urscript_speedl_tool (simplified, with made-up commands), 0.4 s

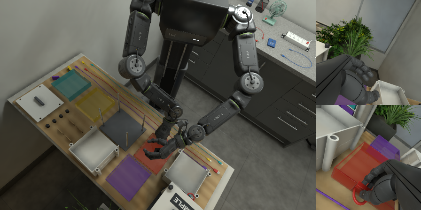R 163 960 349, 12 99 -9, -61 0 -80, 7, tips 13 29 105, 20 49 106, 5 49 105, -8 35 50, -18 34 45. L 63 749 246, -86 42 29, 32 0 95, 28, tips 13 -19 104, 20 -59 105, 5 -60 105, -9 -34 55, -18 -33 50. Base. Camera 1010, 12 85 51, 99 -14 0

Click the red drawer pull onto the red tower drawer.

right: speedl(in_tool([0.000, 0.000, 0.004, 0.00, -0.11, 0.00]), a=5)
right: rq_move(255)
right: set_thumb([-0.001, -0.001, 0.000])
right: set_index([0.000, 0.001, 0.000])
right: set_middle([0.001, -0.002, 0.000])
right: set_ring([0.000, 0.000, 0.000])
right: set_little([0.000, 0.002, -0.003])
left: speedl(in_tool([0.000, 0.000, -0.001, 0.00, 0.00, 0.00]), a=5)
left: rq_move(165)
left: set_thumb([0.000, 0.000, 0.000])
left: set_index([0.000, 0.000, 0.000])
left: set_middle([0.000, 0.000, 0.000])
left: set_ring([0.000, 0.000, 0.000])
left: set_little([0.000, 0.000, 0.000])
set_base([0.000, 0.000, 0.000])
